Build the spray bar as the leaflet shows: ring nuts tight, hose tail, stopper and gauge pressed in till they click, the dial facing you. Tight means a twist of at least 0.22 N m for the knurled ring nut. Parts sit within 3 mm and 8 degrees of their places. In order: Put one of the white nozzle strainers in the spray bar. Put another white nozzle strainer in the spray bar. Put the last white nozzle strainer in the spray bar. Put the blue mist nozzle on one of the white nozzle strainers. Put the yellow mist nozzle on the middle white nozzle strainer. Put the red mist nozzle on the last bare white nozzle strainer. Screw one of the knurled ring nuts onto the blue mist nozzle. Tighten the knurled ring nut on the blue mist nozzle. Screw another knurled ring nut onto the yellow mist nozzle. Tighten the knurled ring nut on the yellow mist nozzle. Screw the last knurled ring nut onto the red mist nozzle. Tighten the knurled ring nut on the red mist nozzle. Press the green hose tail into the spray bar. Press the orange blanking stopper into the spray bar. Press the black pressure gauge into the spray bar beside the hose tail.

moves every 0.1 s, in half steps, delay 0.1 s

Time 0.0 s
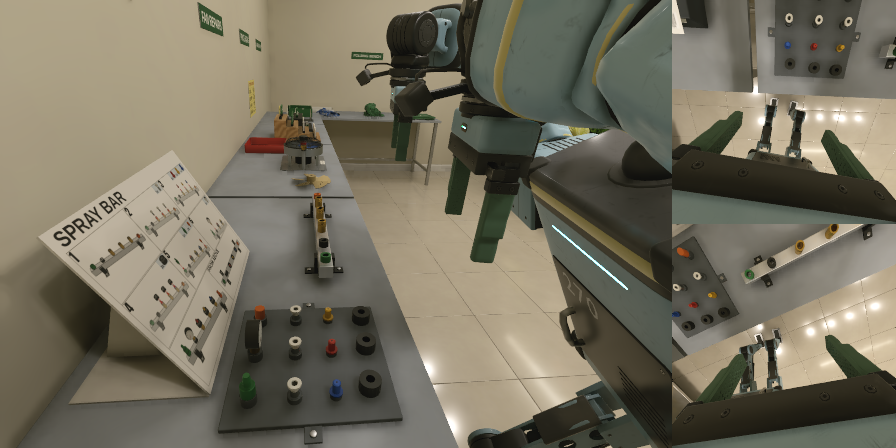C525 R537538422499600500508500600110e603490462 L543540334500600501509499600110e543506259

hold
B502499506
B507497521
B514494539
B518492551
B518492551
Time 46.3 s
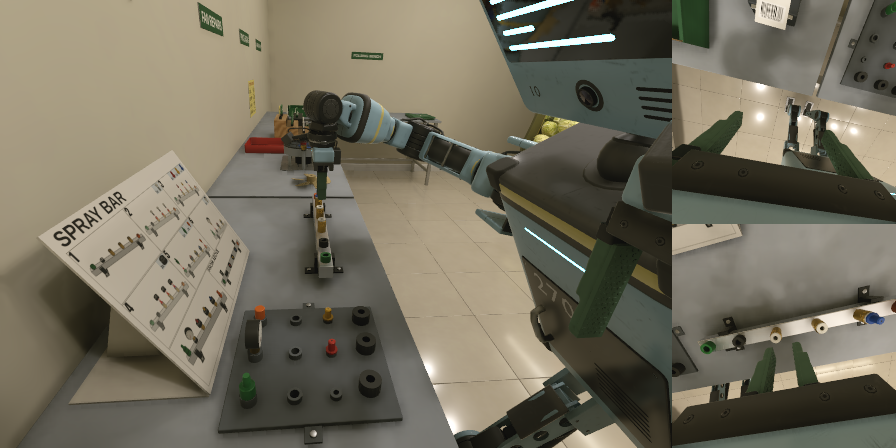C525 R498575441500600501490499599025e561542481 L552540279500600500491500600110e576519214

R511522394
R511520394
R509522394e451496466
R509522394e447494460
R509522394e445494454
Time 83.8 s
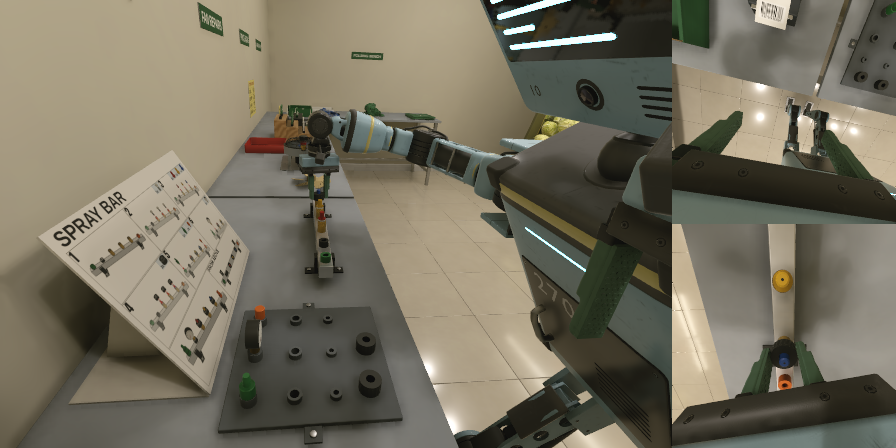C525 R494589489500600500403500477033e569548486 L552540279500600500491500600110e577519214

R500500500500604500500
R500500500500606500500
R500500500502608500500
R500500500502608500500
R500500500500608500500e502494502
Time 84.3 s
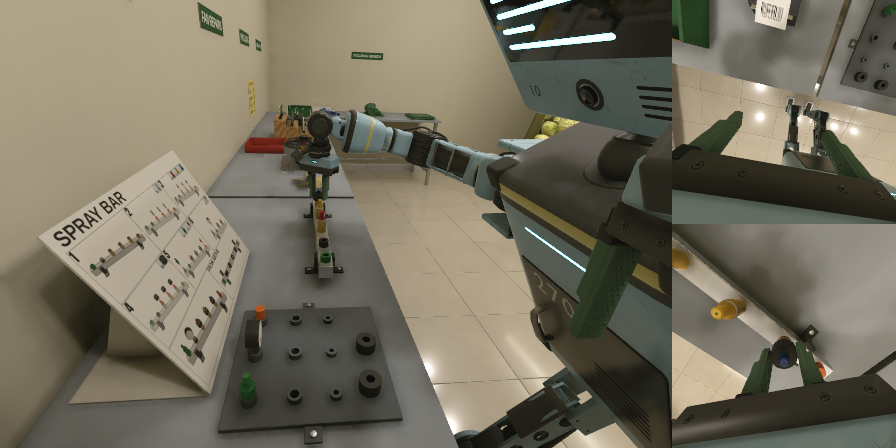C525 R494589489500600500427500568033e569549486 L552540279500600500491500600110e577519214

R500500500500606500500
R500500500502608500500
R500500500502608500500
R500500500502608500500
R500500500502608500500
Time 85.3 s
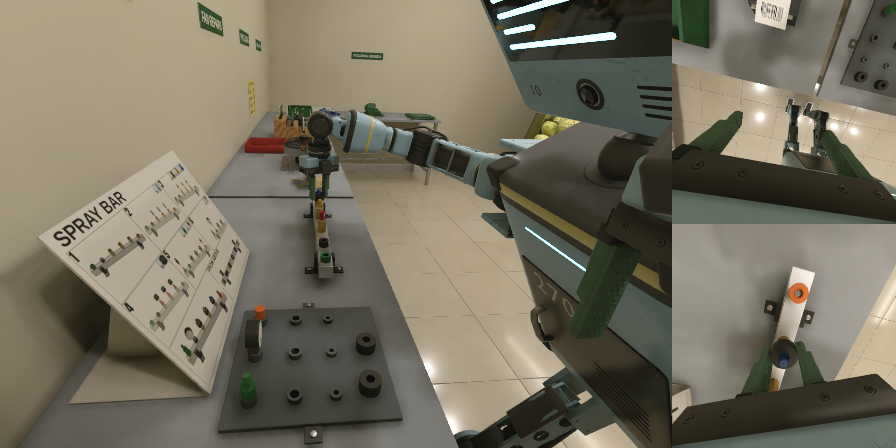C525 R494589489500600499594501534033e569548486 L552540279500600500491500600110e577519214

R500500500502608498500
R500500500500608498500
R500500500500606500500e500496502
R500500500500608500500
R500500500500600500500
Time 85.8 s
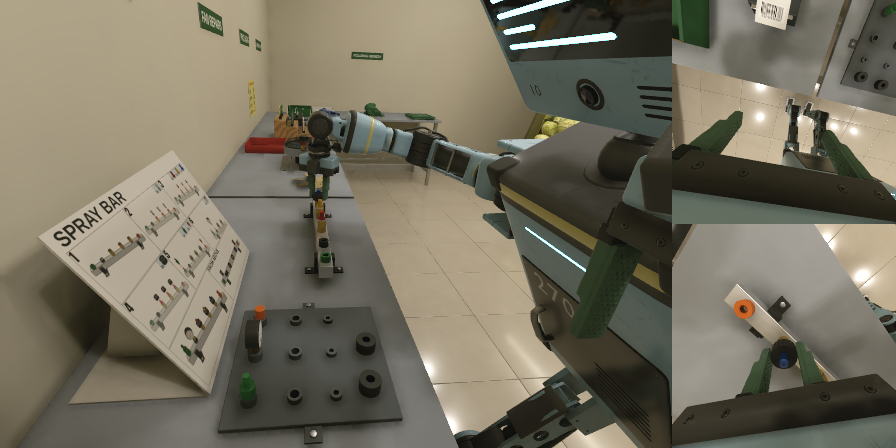C525 R494589489500600500579500439033e569548486 L552540279500600500491500600110e577519214

R500500500500562500500
R500500500500522500500
hold
hold
R500500500500500500510
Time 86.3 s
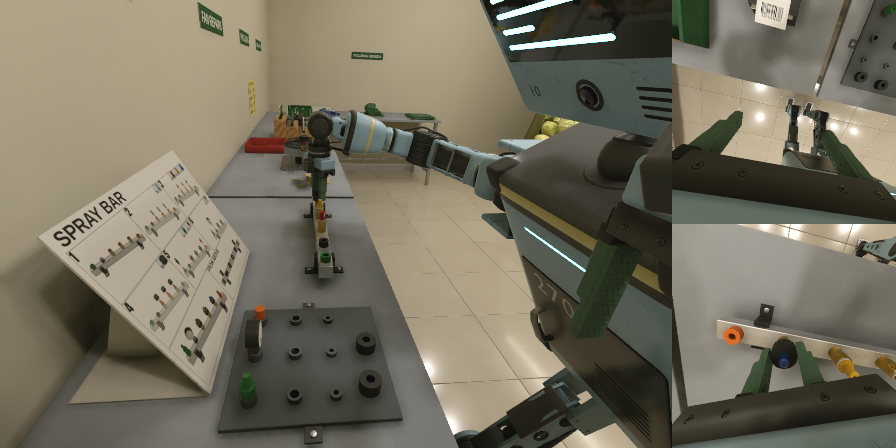C525 R494589489500600500550500413033e569549486 L552540279500600500491500600110e577519214

hold
hold
hold
R500500500500492500500
R500500500500454500500
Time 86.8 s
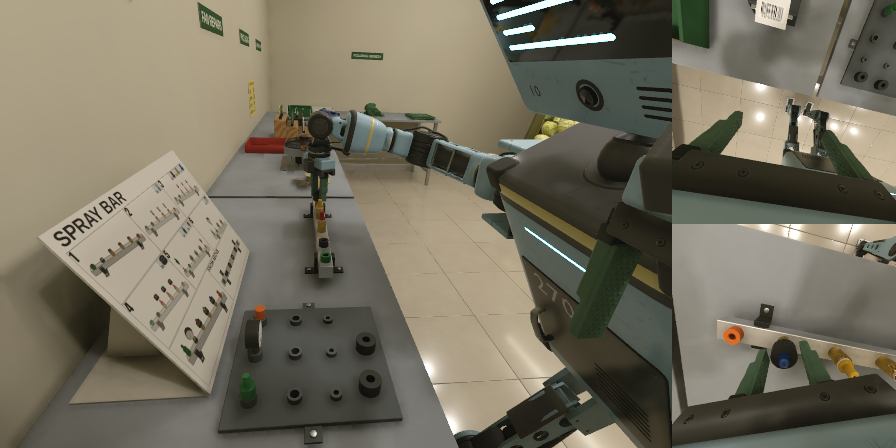C525 R494589489500600500552500415043e569549486 L552540279500600500491500600110e577519214

R500500500500414500500
R500500500500394500500e500496502
R500500500500390500500
R500500500500392500500
R500500500500392498500
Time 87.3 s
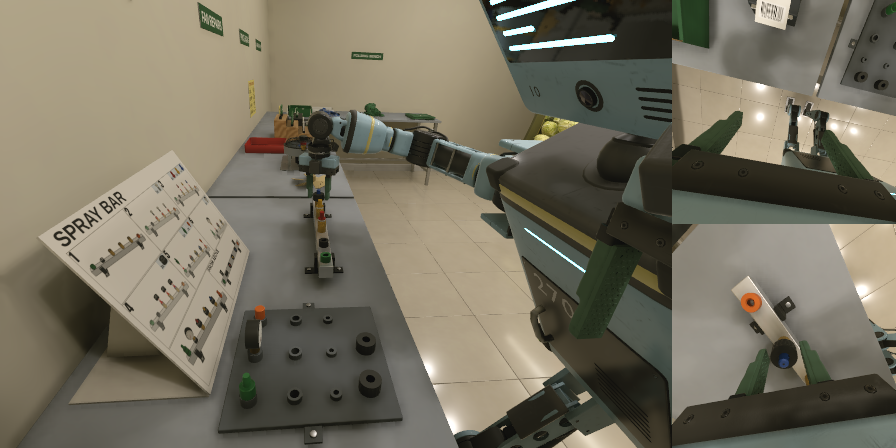C525 R494589489500600500600500492043e570548486 L552540279500600500491500600110e577519214

R500500500500390498500
R500500500500390500500
R500500500500390500500e502496502
R500500500498390500500
R500500500498390500500
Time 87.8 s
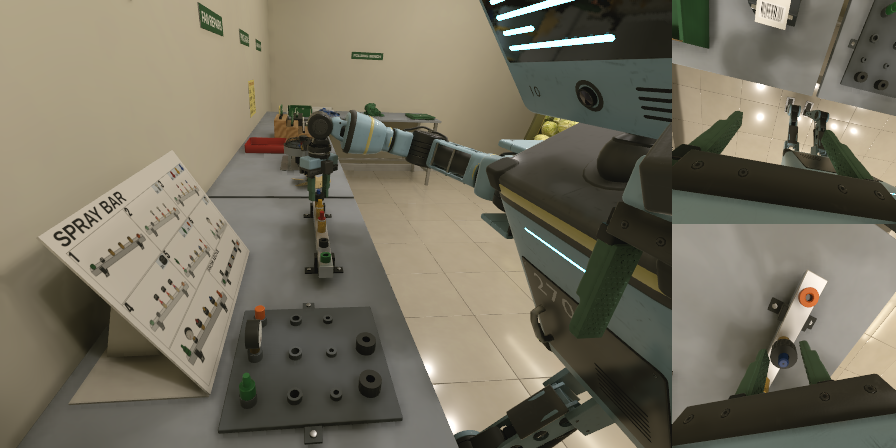C525 R494589489500600500558500582043e569548486 L552540279500600500491500600110e577519214

R500500500500390500500
R500500500500390500500
R500500500500392498500e500492502
R500500500500390500500
R500498500500390500500
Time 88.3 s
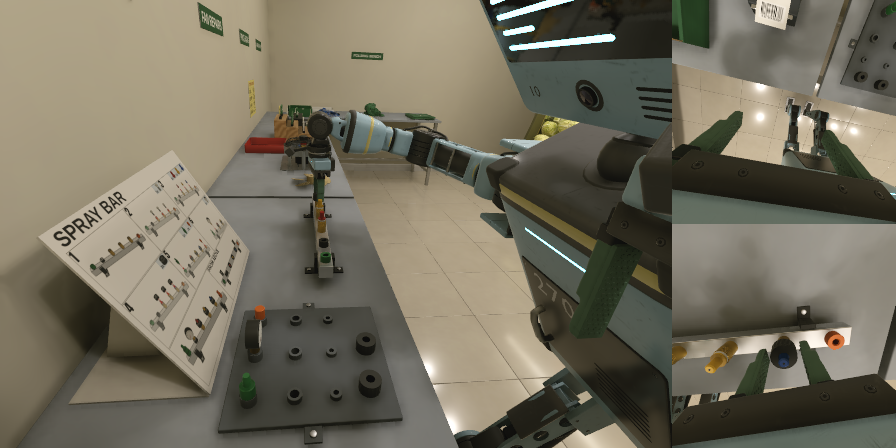C525 R494589489500600500458500591043e569548486 L552540279500600500491500600110e577519214

R502502500500390500500
R500500500500390500500
R500500500500390500500
R500500500500390498500
R500500500500392498500
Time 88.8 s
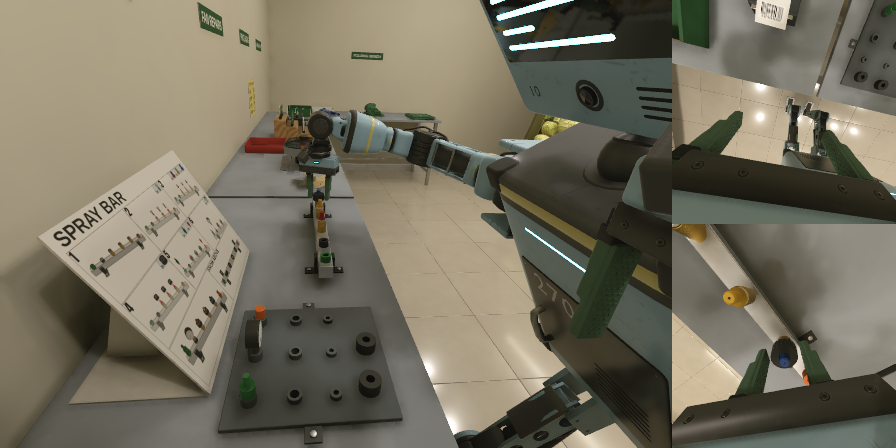C525 R494589489500600500400500510043e569548486 L552540279500600500491500600110e577519214

R498500500500398500500
R500500500500436500500
R500500500500478500500
R500500500
R500500500500500500481
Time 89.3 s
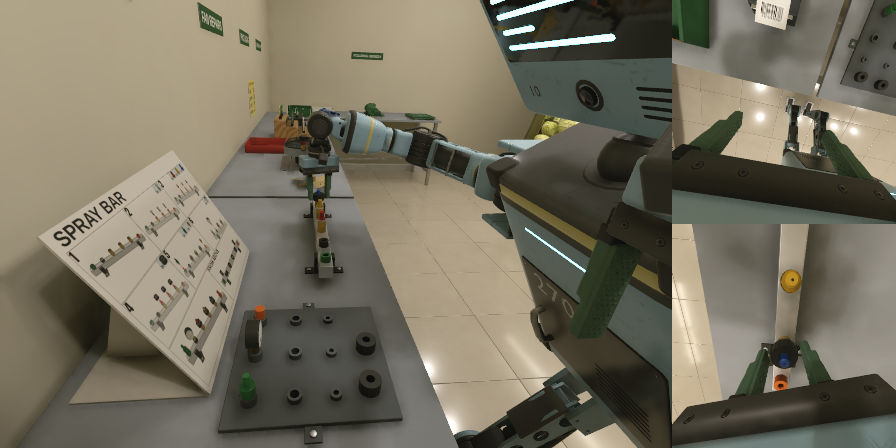C525 R494589489500600500408500462043e569549486 L552540279500600500491500600110e577519214

hold
hold
hold
R500500500500508500500
R500500500500546500500e502494502
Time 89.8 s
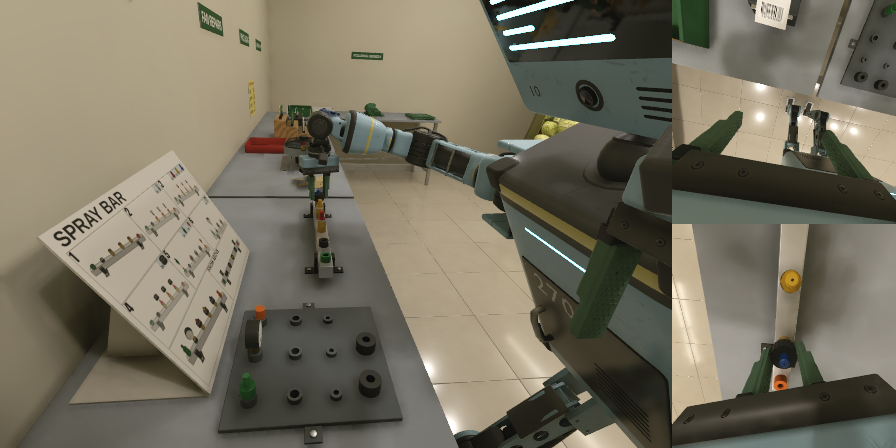C525 R494589489500600500407500464032e569549486 L552540279500600500491500600110e577519214

R500500500500586500500
R500500500500604500500
R500500500500608500500
R500500500500608500500
R500500500502608500500
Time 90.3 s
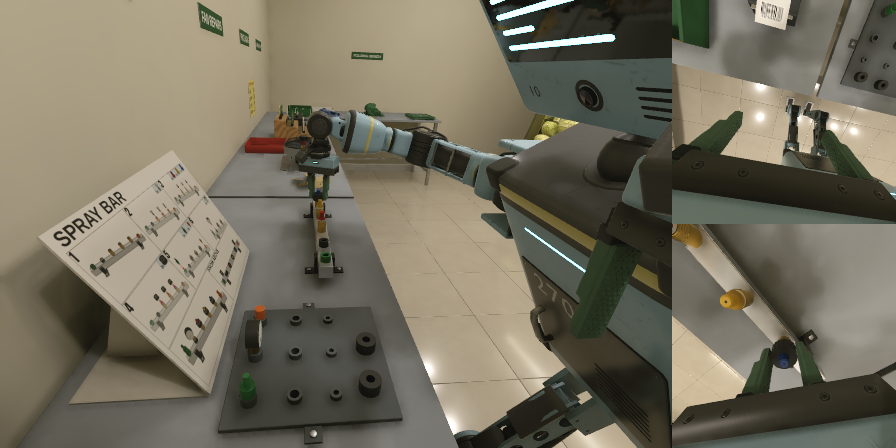C525 R494589489500600500415500553032e569549486 L552540279500600500491500600110e577519214

R500500500502608500500e502496502
R500500500502606500500
R500500500502606500500
R500500500502608500500
R502500500502608500500
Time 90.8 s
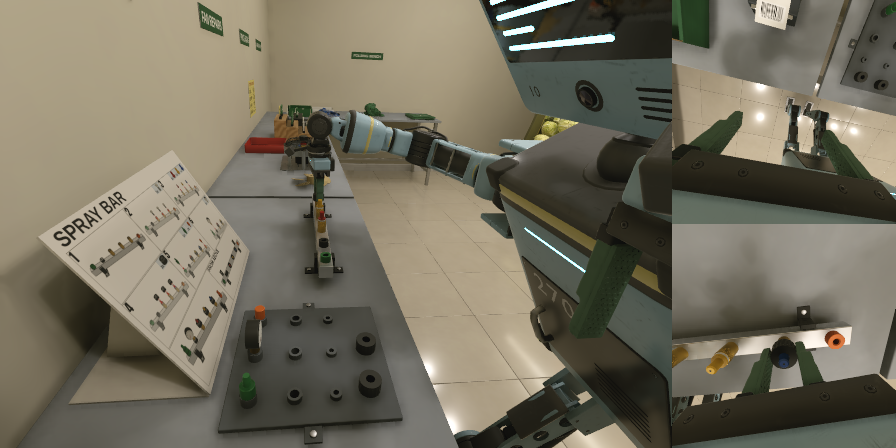C525 R494589489500600499500501600032e569549486 L552540279500600500491500600110e577519214

R502500500502608500500
R500500500502608500500e502496502
R500500500502608500500
R500500500502608500500
R500500500502606498500
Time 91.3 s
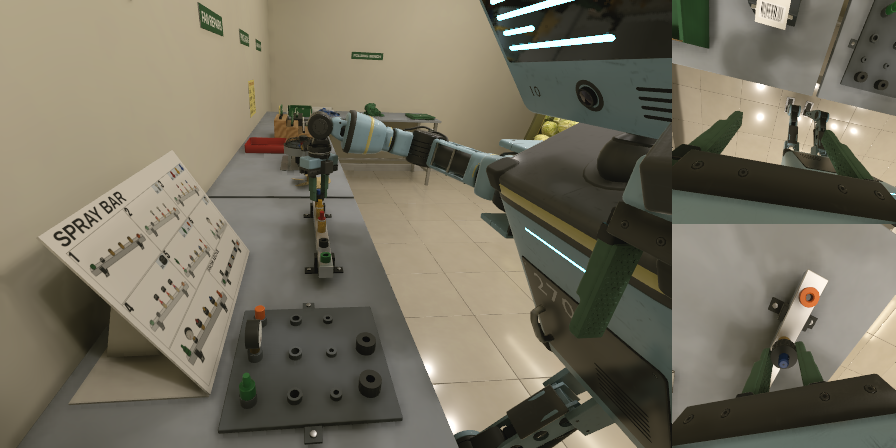C525 R494589489499600499586501552032e570548486 L552540279500600500491500600110e577519214

R502500500502608498500
R500500500502608498500
R500500500502608498500e498492502
R500500500502608498500
R500500500502608498500
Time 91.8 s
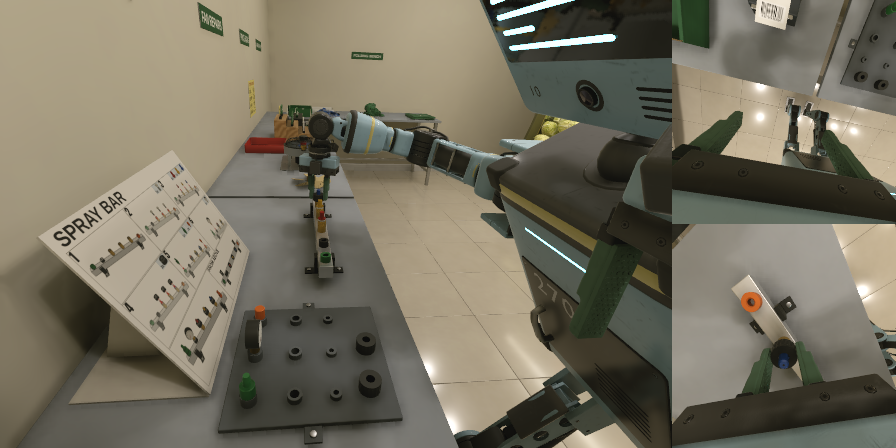C525 R494589489499600500589501454032e570548486 L552540279500600500491500600110e577519214

R500500500500600498500
R500500500500564498500
R502500500500528500500
hold
hold
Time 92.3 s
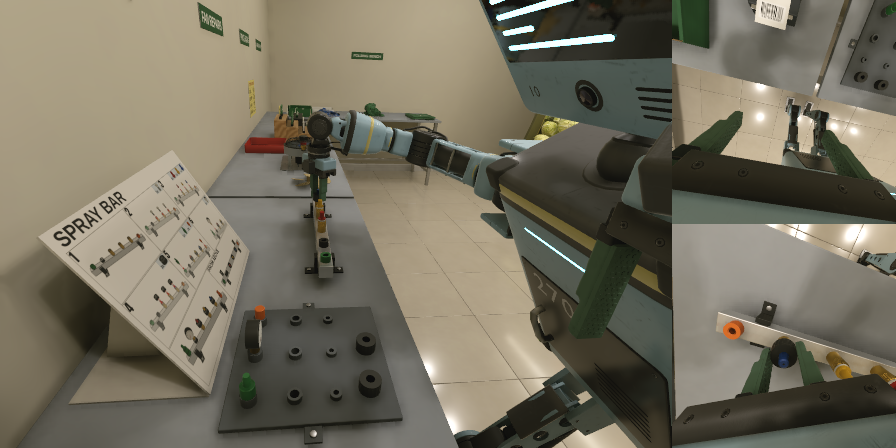C525 R494589489500600500559500419033e569548486 L552540279500600500491500600110e577519214

R502500500500504500514
hold
hold
hold
R498496500
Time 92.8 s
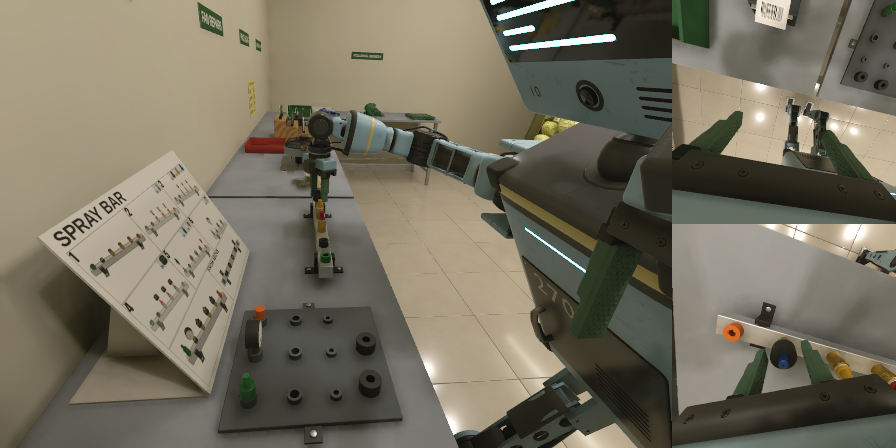C525 R494589489500600500557500418047e570548486 L552540279500600500491500600110e577519214

R500478500
R500452498500498500500
R500424492500494500500
R503408482500488500503
R509418456500472498500
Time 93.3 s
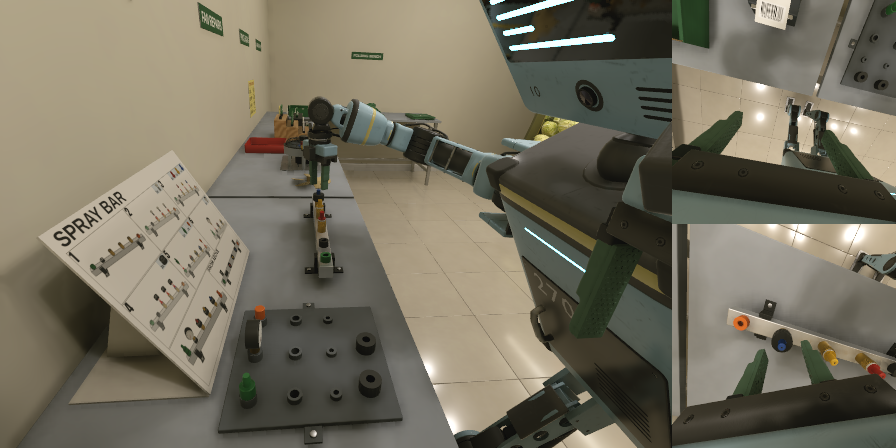C525 R494574487499600500561500421050e567545485 L552540279500600500491500600110e577519214

R514440428500454498500
R517474408500440500500e500492498
R519502399500432500500e504494500
R523516395500430498500
R523518391498428498500
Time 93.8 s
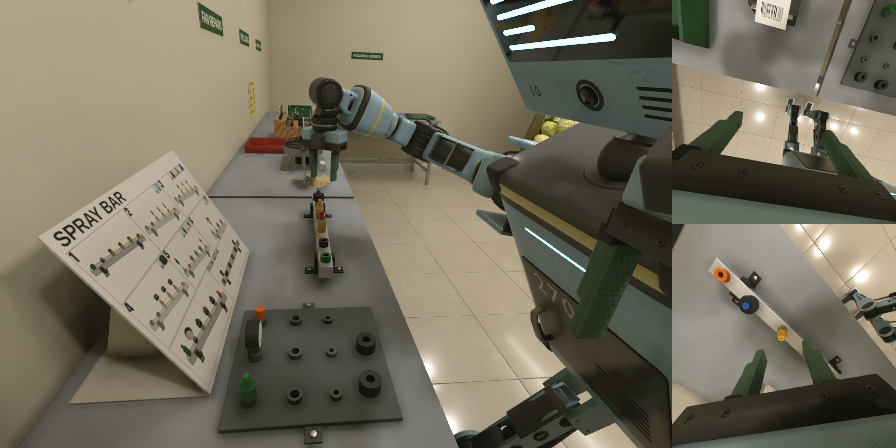C525 R499568462500600501594501466050e566543484 L552540279500600500491500600110e577519214

R521516391498428500500
R521516391498430500500
R521516393498430498500
R521516391498428498500
R521516393498430498500e455494475
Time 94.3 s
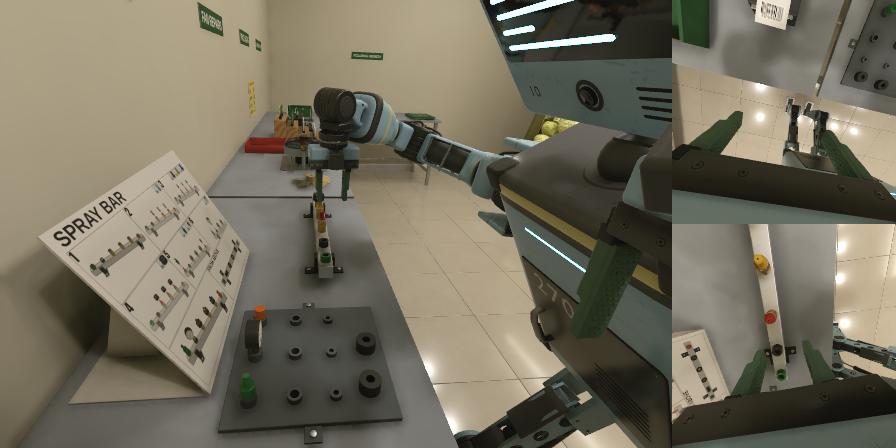C525 R505572432500600501594500533050e558544480 L552540279500600500491500600110e577519214

R521514393498430498500e453492469
R521514393498430500500
R521516393498430500500
R521514395498430500500
R521514393500430500500
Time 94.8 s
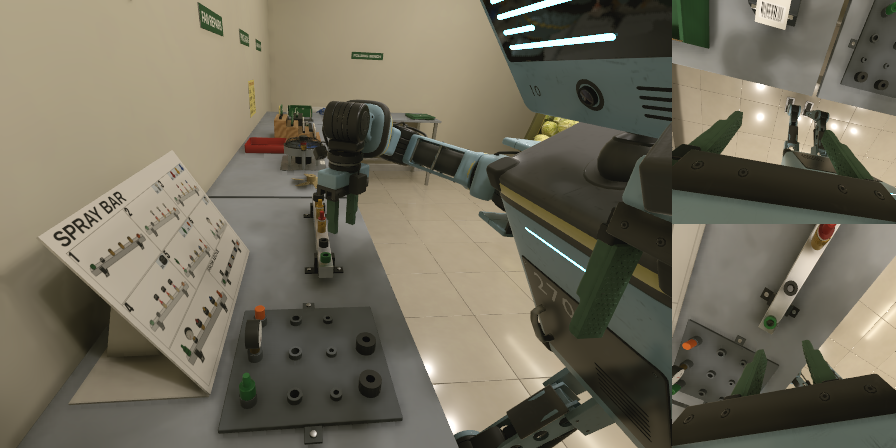C525 R510576403500600500553500585050e543544469 L552540279500600500491500600110e577519214

R521514393500430498500e438494432
R521514393498430498500e444484428
R521512395498430500500e448482422
R521514395500430500500e449488412
R521516395500430500500e453496407
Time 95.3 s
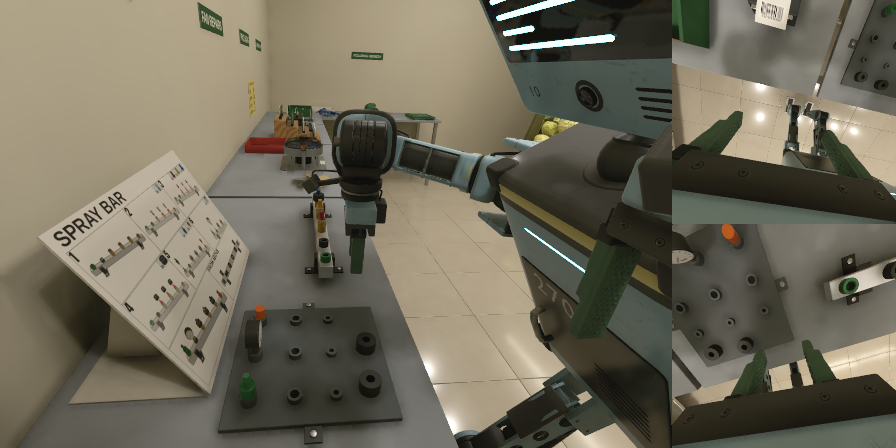C525 R516580373500600501488499599050e527541447 L552540279500600500491500600110e577519214

R519522399498434500500
R514548424498450500500
R511576452500468500500
R505572478498484500500
R502552494498494500500
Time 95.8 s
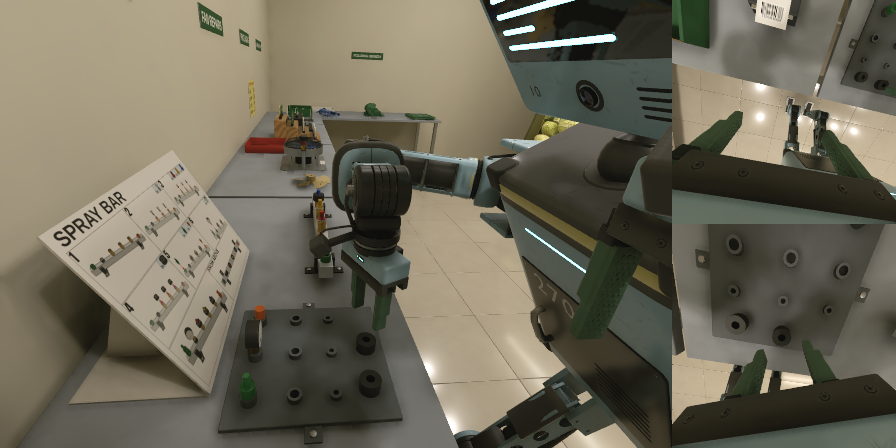C525 R520594355500600500449500586050e520548431 L552540279500600500491500600110e577519214

R500526500
R500508500
hold
hold
R500518500
R500534502
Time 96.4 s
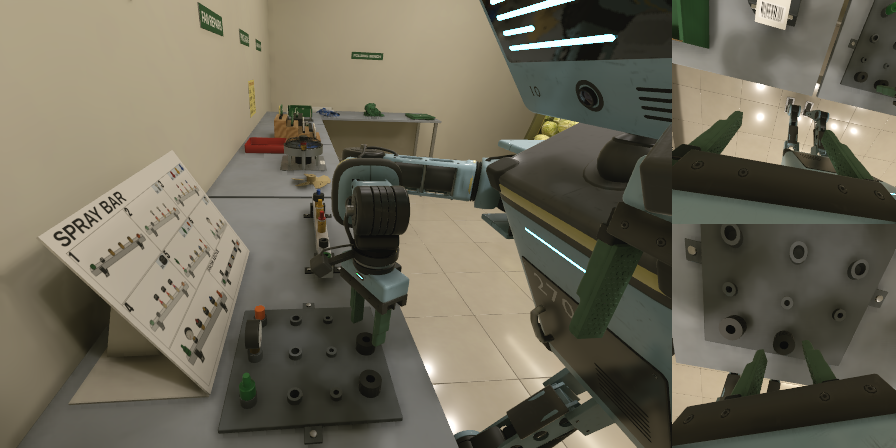C525 R520598355500600500449500586050e520551431 L552540279500600500491500600110e577519214

R500540502
R500534500e502514504
R500520500e500502498
hold
hold
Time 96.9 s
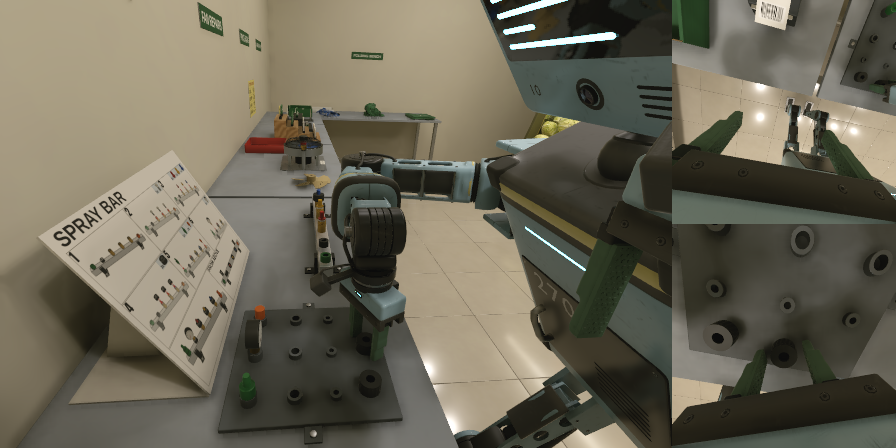C525 R520606355500600500449500586050e520554432 L552540279500600500491500600110e577519214

R500498500500500500492
hold
R500500500500500500492
R500500500500500500492
R500500500500500500492
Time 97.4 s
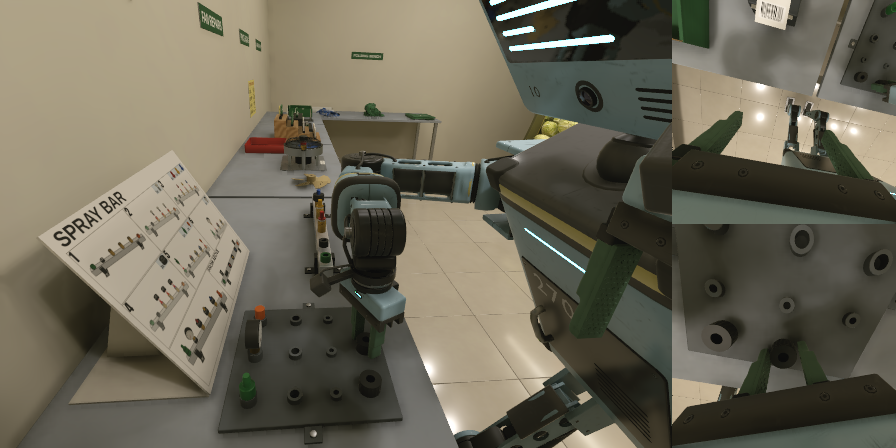C525 R520606355500600500449500586034e520554432 L552540279500600500491500600110e577519214

R500500500500500500492
hold
R500500500500500500492
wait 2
R500478500
R498454506500496500500
R493438528500480500500
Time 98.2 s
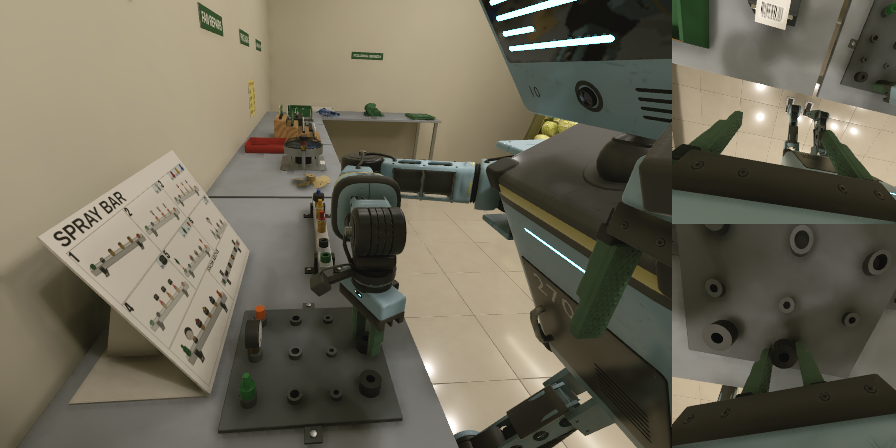C525 R519602355500600500449500586033e520551432 L552540279500600500491500600110e577519214

R488436556500462500500
R484450582500446498500
R479470599500434498500
R477480605500428500500
R475480607500426500500e555494588
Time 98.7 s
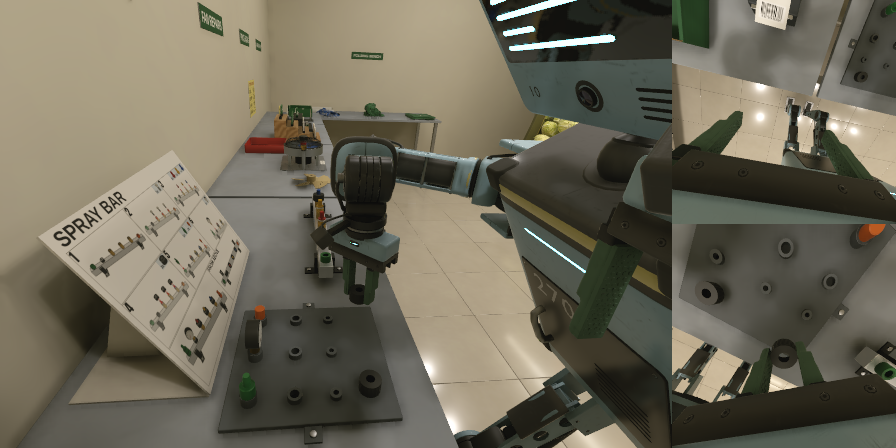C525 R515590375500600500416500554033e530548453 L552540279500600500491500600110e577519214

R477480605500426500500
R477478605500426500500
R477480605502428500500
R477480605502428500500
R475478605500426500500
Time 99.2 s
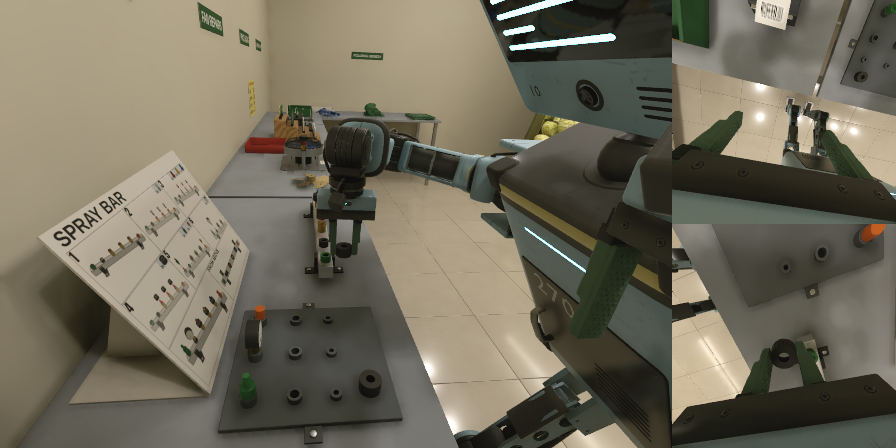C525 R509584405500600500401500488033e546548472 L552540279500600500491500600110e577519214

R475478605500426500500
R477480605500426500500e551494536
R477480605500426500500e549492532
R475478605500426500500e539494523
R475478605500426502500
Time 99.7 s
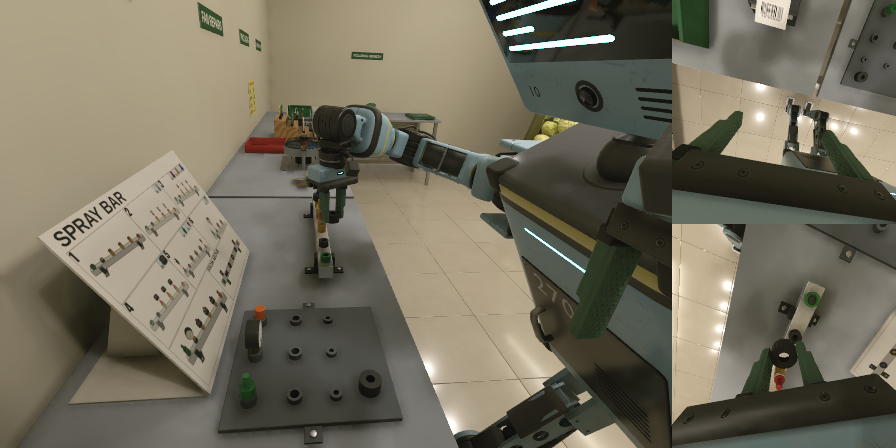C525 R503578434500600499432500427033e560547481 L552540279500600500491500600110e577519214

R477480605502426502500
R477482605502426500500
R477488601500430500500
R479500589500438500500
R486522556502460500500
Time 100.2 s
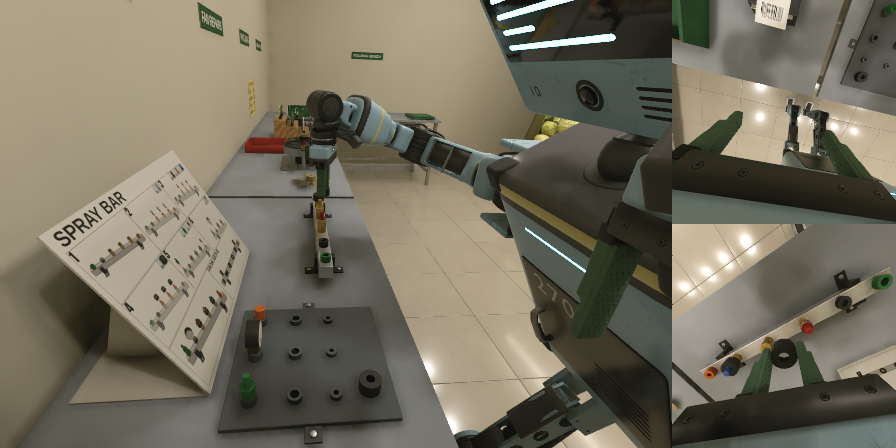C525 R497573463500600499492499400033e565547484 L552540279500600500491500600110e577519214

R495536520502482502500
R498526504
R500508500
hold
hold
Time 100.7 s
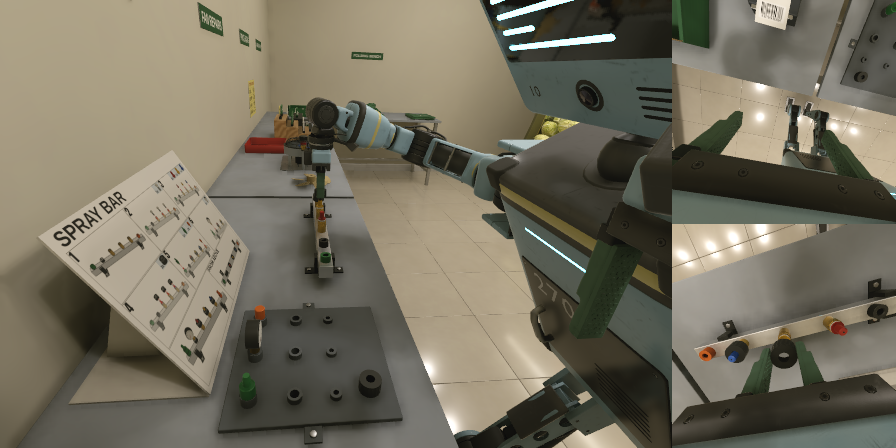C525 R496579468500600500505500400033e567548485 L552540279500600500491500600110e577519214

R500518500
R500534500
R500536500
R500530500
R500524500
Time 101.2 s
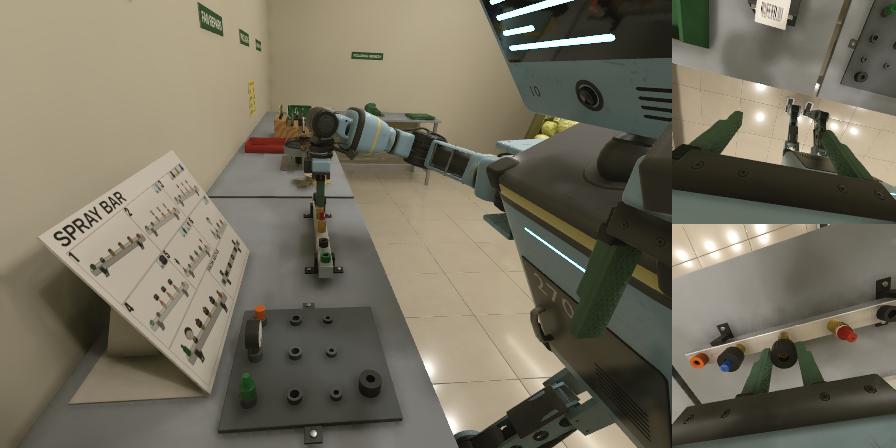C525 R496586468500600500505500400033e568550485 L552540279500600500491500600110e577519214

R500520500
R500512500
hold
R500504500500500498500
hold
hold
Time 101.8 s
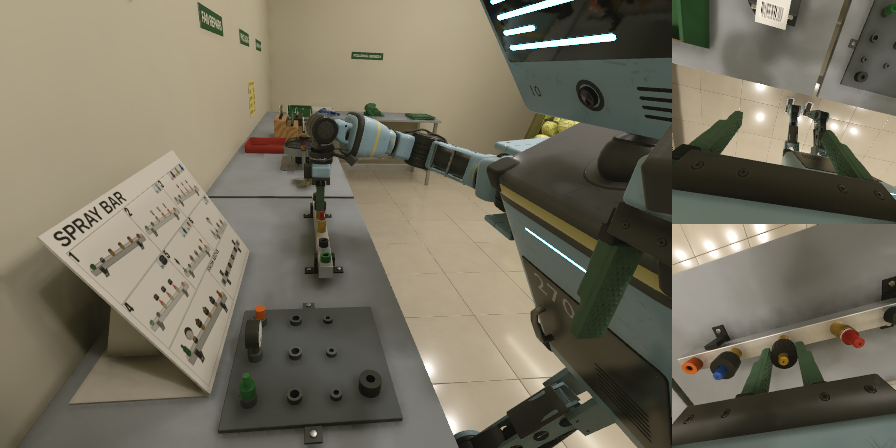C525 R496588468500600500505500400033e569550485 L552540279500600500491500600110e577519214

R500504500500546500500
R500504500500590500500e502494502
R500504500500606500500
R500504500500610500500
R500504500500610498500
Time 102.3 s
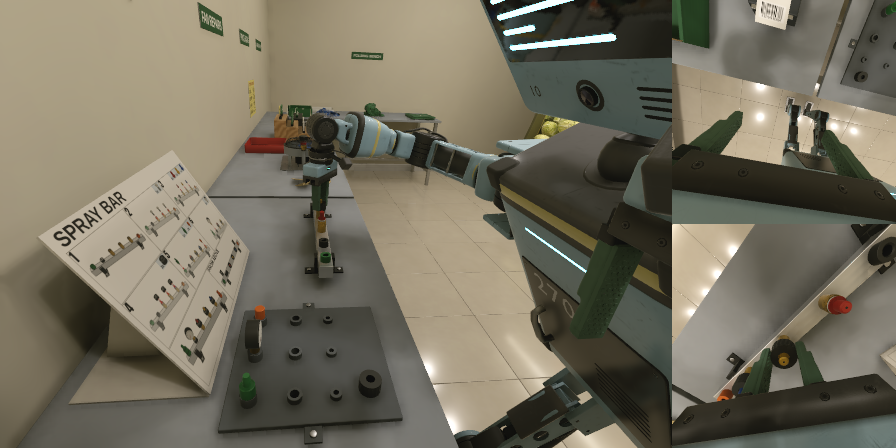C525 R496588468499600500437500423033e569549486 L552540279500600500491500600110e577519214

R500504500500610500500
R500504500502608500500
R500504500500608498500
R500504500500610500500e498498500
R500504500500610500500
